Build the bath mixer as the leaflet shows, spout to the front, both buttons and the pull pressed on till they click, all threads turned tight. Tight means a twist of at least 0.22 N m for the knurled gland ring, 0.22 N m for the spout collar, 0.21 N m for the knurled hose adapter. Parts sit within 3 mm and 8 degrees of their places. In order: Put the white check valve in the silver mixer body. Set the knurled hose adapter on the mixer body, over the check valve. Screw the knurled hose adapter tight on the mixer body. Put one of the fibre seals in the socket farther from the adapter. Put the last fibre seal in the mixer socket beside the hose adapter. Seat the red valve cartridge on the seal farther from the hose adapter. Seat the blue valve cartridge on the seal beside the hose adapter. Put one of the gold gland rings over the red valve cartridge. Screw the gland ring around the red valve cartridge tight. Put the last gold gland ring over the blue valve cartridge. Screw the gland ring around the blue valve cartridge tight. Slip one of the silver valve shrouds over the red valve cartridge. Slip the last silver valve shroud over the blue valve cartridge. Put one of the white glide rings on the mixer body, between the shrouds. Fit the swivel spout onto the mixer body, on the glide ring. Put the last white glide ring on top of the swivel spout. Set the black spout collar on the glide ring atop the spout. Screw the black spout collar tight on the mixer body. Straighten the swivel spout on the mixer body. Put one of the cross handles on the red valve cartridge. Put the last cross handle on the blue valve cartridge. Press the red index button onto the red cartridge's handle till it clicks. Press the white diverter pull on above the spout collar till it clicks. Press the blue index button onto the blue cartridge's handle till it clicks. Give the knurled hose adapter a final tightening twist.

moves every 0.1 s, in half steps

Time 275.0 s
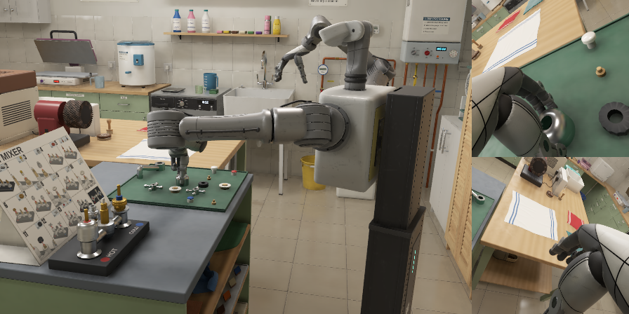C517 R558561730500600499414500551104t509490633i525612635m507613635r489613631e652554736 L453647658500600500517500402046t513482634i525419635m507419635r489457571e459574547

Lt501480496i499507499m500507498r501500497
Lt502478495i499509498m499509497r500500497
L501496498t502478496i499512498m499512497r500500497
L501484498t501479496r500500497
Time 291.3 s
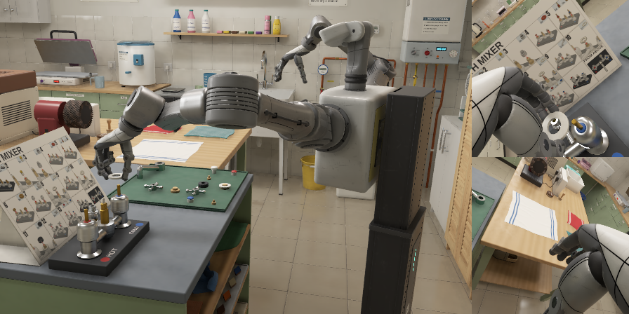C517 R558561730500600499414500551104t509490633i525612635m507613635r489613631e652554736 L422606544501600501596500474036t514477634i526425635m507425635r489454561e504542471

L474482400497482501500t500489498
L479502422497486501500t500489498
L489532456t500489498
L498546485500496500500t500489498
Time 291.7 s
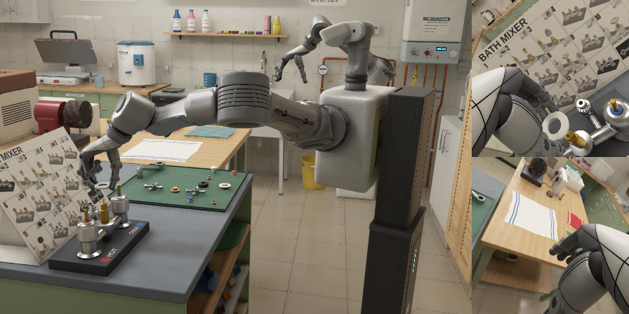C517 R558561730500600499414500551104t509490633i525612635m507613635r489613631e652554736 L418608531501600501598499482036t514477634i526425635m507425635r489454561e510541469

L500536496t500489498
L503522499t500489498
L503514499t500489498
L503510499t500489498
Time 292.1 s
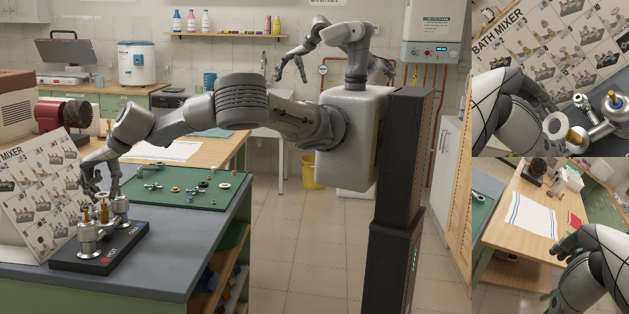C517 R558561730500600499414500551104t509490633i525612635m507613635r489613631e652554736 L418614530501600501598499483036t514477634i526425635m507425635r489454561e509541469

Lt500489498
Lt500489498
Lt500489498
Lt500489498
L502500501t500489498
L503506502t500489498
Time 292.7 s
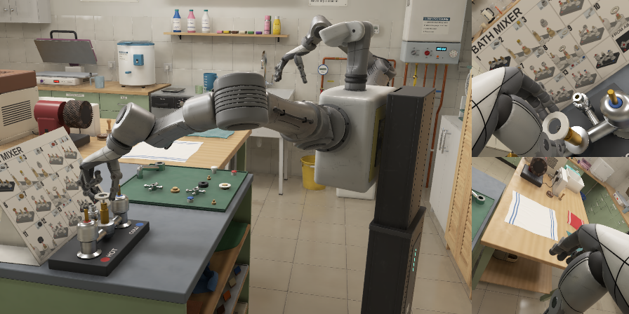C517 R558561730500600499414500551104t509490633i525612635m507613635r489613631e652554736 L418615530501600501598499482036t514477634i526425635m507425635r489454561e508542469

L504520500t500489498
L503534499t500489498
L503538499t500489498
L501528498t500489498
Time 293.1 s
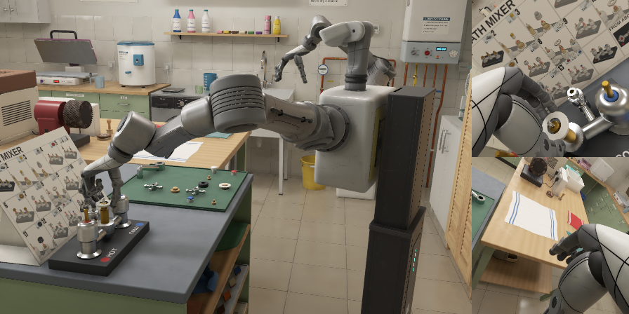C517 R558561730500600499414500551104t509490633i525612635m507613635r489613631e652554736 L418621531501600501598499482036t514477634i526425635m507425635r489454561e507543470

L501518498t500489498
L503512499t500489498
L503508499t500489498
Lt500489498
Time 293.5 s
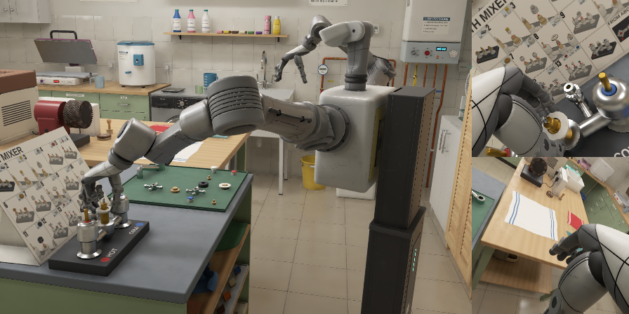C517 R558561730500600499414500551104t509490633i525612635m507613635r489613631e652554736 L418625531501600501598499482036t514477634i526425635m507425635r489454561e506544470

Lt500489498
Lt500489498
Lt500489498
L503504499t500489498
L503516499t500489498
L502524501t500489498
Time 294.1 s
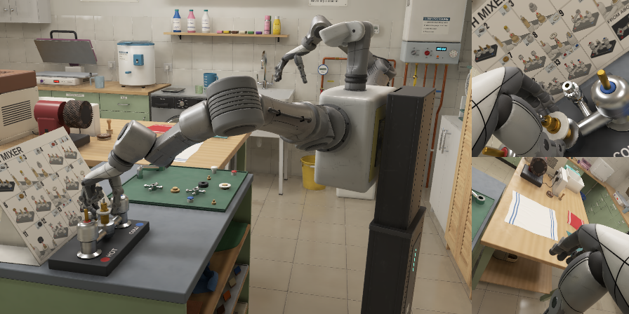C517 R558561730500600499414500551104t509490633i525612635m507613635r489613631e652554736 L418626531501600500598499482036t514477634i526424635m507425635r489454561e505544470

L502528501t500489498
L503524499t500489498
L503516499t500489498
L503508499t500494499i500503499m500502499
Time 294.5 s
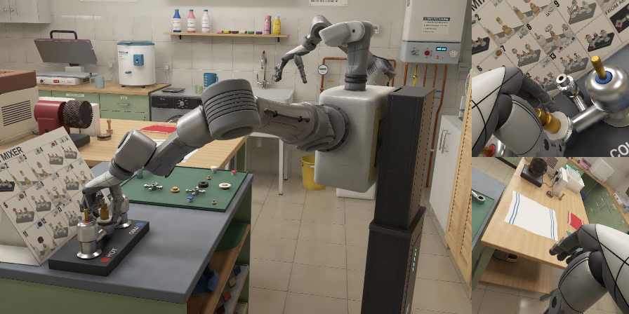C517 R558561730500600499414500551104t509490633i525612635m507613635r489613631e652554736 L418632531501600501598499482035t514477634i526425635m507425635r489454561e504546471

Lt500499500i500501500m500500501
Lt500501500i500499500m500499501
hold
Lt500501500i500499500m500498500
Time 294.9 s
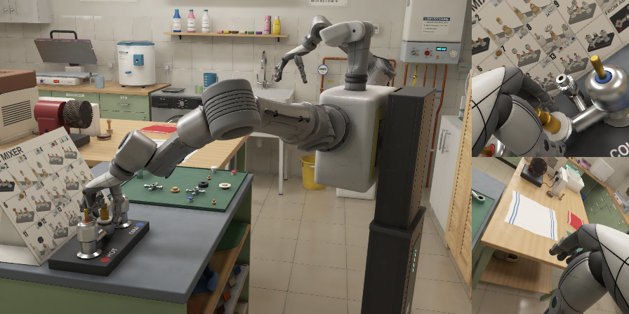C517 R558561730500600499414500551104t509490633i525612635m507613635r489613631e652554736 L418632531500600501598500482038t514478634i526423635m507425635r489454561e504546471

Lt500501500i500498500m500497500
Lt499505500i500495500m500492501r500500501
Lt499505500i500493500m500488501r500502505
Lr500503507
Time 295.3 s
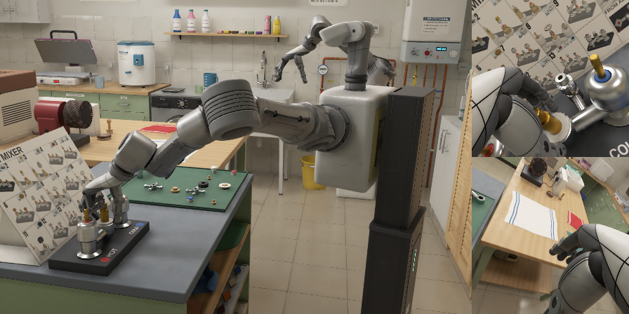C517 R558561730500600499414500551104t509490633i525612635m507613635r489613631e652554736 L418632531501600501598500482045t513481634i526420635m507420635r489454561e504546471

Lt500501500m500497500r500502507
Lm500501500r500501505
Lr500500503
L500498500r500500502
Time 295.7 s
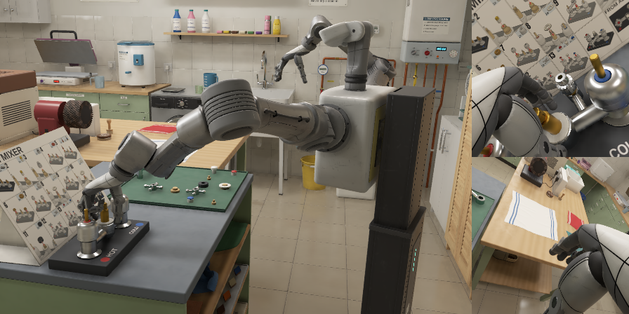C517 R558561730500600499414500551104t509490633i525612635m507613635r489613631e652554736 L418632531501600501598499482052t513484634i526416635m507415635r489457570e504546471

hold
hold
L503498499
hold
L503482499
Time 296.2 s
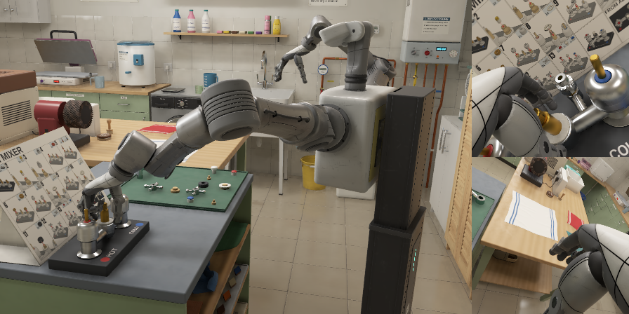C517 R558561730500600499414500551104t509490633i525612635m507613635r489613631e652554736 L418632531501600501598499482052t513484634i526416635m507415635r489457571e503546471

L503456499
L502428504
L503406511
L502400527500502500500
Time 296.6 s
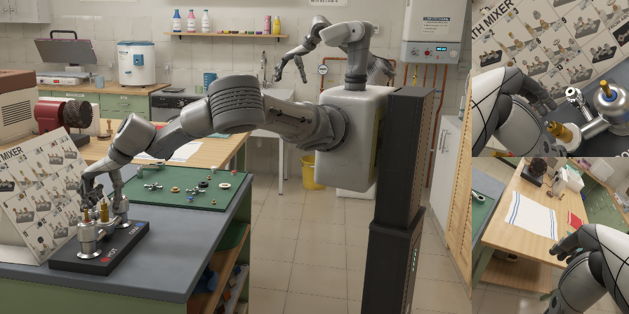C517 R558561730500600499414500551104t509490633i525612635m507613635r489613631e652554736 L418619532501600501598500482052t513484634i526416635m507415635r489457571e507542470

L501406545
L500422566500504500500t501496500i499503500m500503500
L500444584499506502500t501495500i499505500m500505500
L502468597497506501500
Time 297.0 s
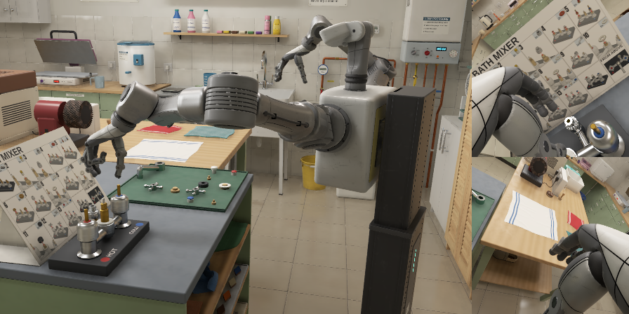C517 R558561730500600499414500551104t509490633i525612635m507613635r489613631e652554736 L418602545500600501598500480046t513481634i525418635m507418635r489457571e502542473

L502490602498504499500t501496500i500505500m500505500
L501506603500506500500t501496500m500504500e431518552
L501518603502506501500
L502522602502506501500t500497500i500501500
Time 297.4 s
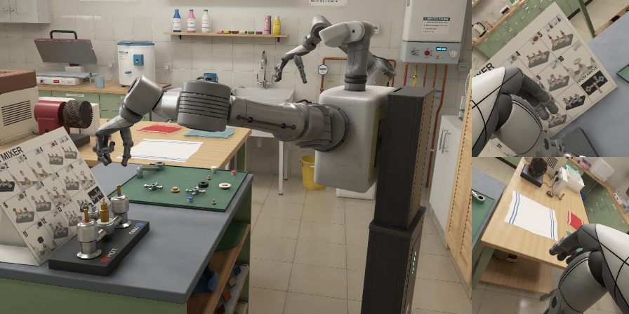C517 R558561730500600499414501551104t509490633i525612635m507613635r489613631e652554736 L418603568500600500597500476037t514476634i525423635m507423635r489457571e488547483

L502524602t500501500
L502524602500506500500t500499500i500501500
L503524603500506500500t500495499i500503499m500503499r500500499
L503524603502506501500t500499500i500501500m500501500r500500501
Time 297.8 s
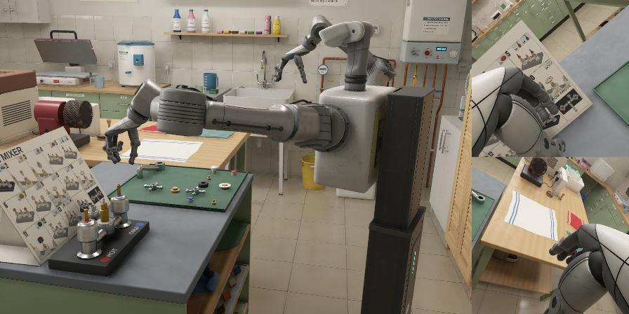C517 R558561730500600499414500551104t509490633i525612635m507613635r489613631e652554736 L418608590501600500596499472034t515474634i525425635m507424635r489457571e474553498

L502524602502506501500i500499500r500500501e449526584
L502524602502506501500m500499501e454524587
L502524602501504503500e459526592
L503526600501504503500e465528589
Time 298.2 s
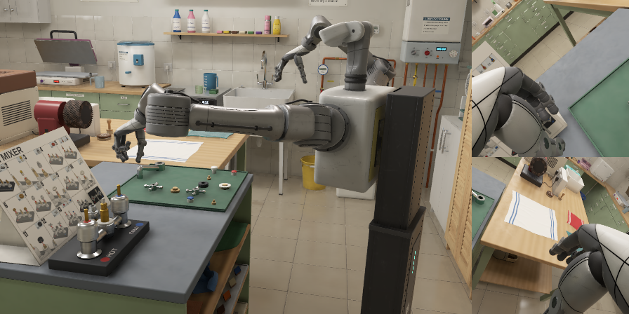C517 R558561730500600499414500551104t509490633i525612635m507613635r489613631e652554736 L418614612501600500595499468034t514474634i525424635m507424635r489457572e465558517

L503524600502506501500
L501524599500506500500
L501524599502506501500
L501526599502506501500
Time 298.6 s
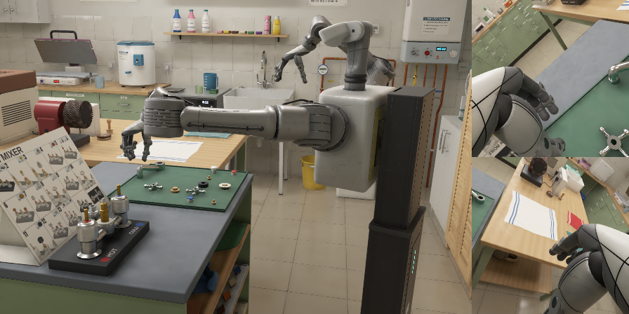C517 R558561730500600499414500551104t509490633i525612635m507613635r489613631e652554736 L418619635501600500593499464035t514475634i525424635m507424635r489457572e459564537

L501524599501506503500e493522601
L500524600501504503500e497522601
L502524602502504501500e507524605
L501526599502506501500e512526601
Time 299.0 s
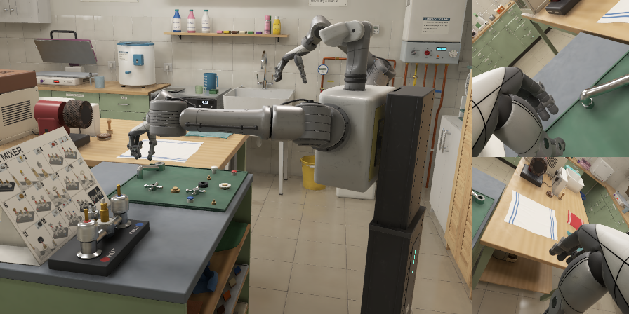C517 R558561730500600499414500551104t509490633i525612635m507613635r489613631e652554736 L418625657501600499592499461035t514475634i525424635m507424635r489457572e459568558

L501524599502506501500e517524606
L501522599502506501500e526524604
L500524600502506504500e534524607
L499524586502504504500
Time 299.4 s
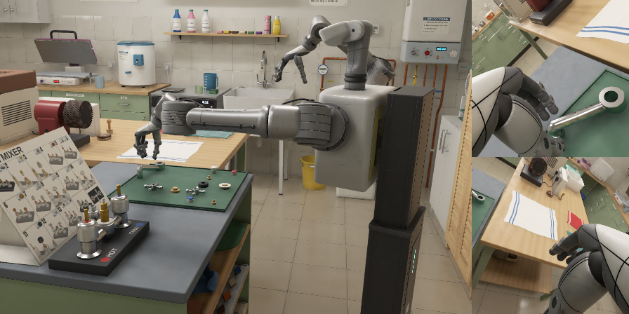C517 R558561730500600499414501551104t509490633i525612635m507613635r489613631e652554736 L419630677501600499590499457035t514475634i525424635m507424635r489457572e464573581

L500518566
L500512539502502501500
hold
hold
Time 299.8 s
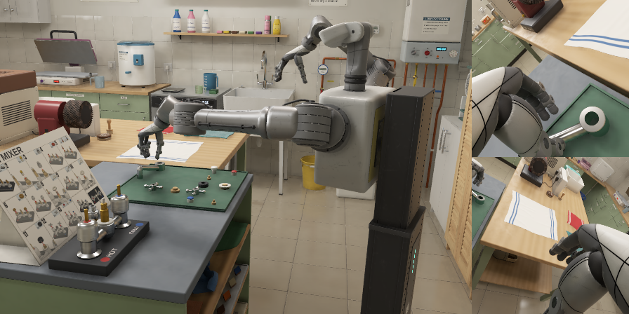C517 R558561730500600499414500551104t509490633i525612635m507613635r489613631e652553736 L419634690500600499590500455035t514475634i525424635m507424635r489457572e469576592

hold
hold
hold
hold
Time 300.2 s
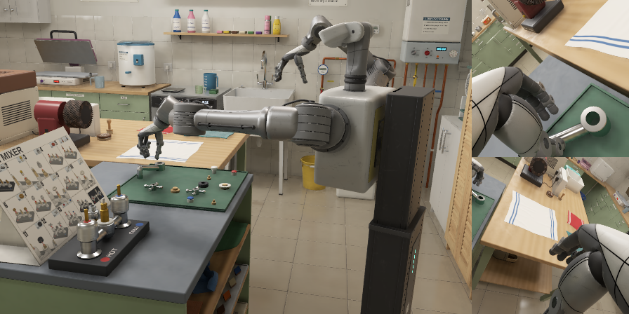C517 R558561730500600499414500551104t509490633i525612635m507613635r489613631e652554736 L418634690500600500590500455035t514475634i525424635m507424635r489457572e469576592

hold
hold
L500520496
L499540495500502500500
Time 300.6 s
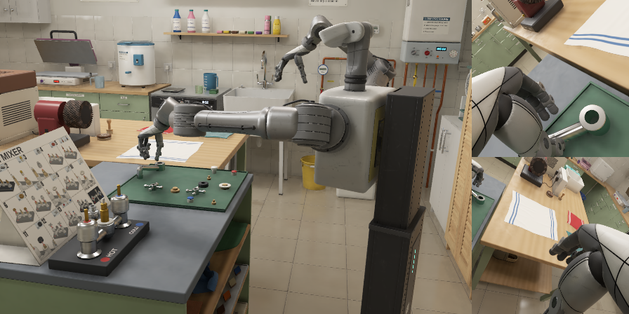C517 R558561730500600499414500551104t509490633i525612635m507613635r489613631e652554736 L418637690500600500589500455035t514475634i525424635m507424635r489457572e469577592

L500546496
L500540496
L501532494
L500520496
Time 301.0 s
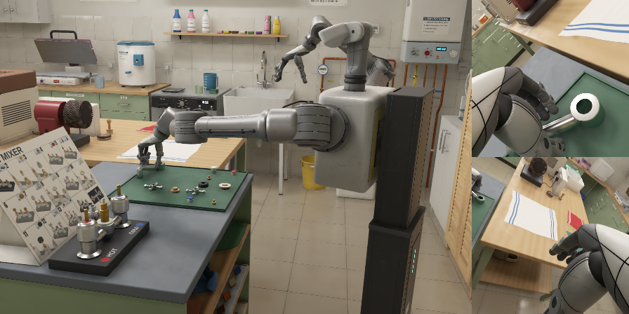C517 R558561730500600499414500551104t509490633i525612635m507613635r489613631e652554736 L418645689500600500589500455035t514475634i525424635m507424635r489457572e470582592

L502510497
hold
hold
Lt500499500m500502500
Lt501495500i500504500m500505500
